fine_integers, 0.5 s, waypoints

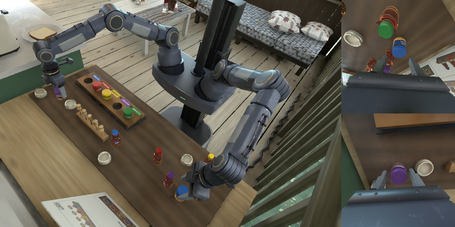R 644 -356 830, 0 0 -100, -1 100 0, 62. L 597 385 872, 21 -35 -91, 86 51 0, 62. Base. Camera 888 457 1577, -55 -35 -75, -66 74 13
64358,-35613,82997,157,-31378,19,6182,59675,38507,87183,13652,24042,-2926,6199,0,0,0

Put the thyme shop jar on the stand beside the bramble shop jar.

64356,-35577,82805,157,-31376,22,3382,59681,38508,87180,13652,24042,-2928,6199,1,0,-2
